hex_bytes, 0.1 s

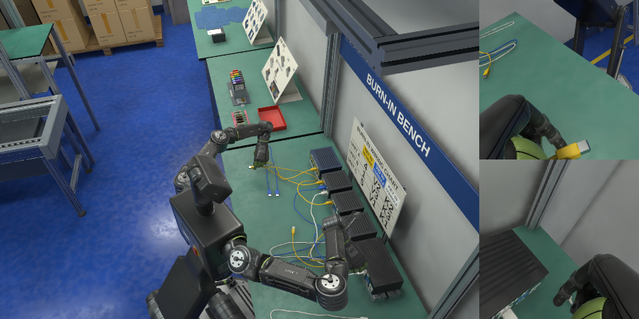R 345 1329 723, 13 99 9, 55 0 -84, 12, tips 15 28 124, 15 66 126, 6 43 74, -10 40 66, -21 39 60. L -35 1429 1382, -27 96 0, 0 0 100, 1, tips 15 -36 123, 16 -59 125, 7 -45 63, -10 -43 56, -21 -41 51. Base. Camera 1498, -6 70 71, 100 8 0

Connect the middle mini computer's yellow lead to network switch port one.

800800800800800800E198008008008008008008008008008008008008008008008158027BC78280A9ABFFF800800800800800800800800800800800800800800800800800800
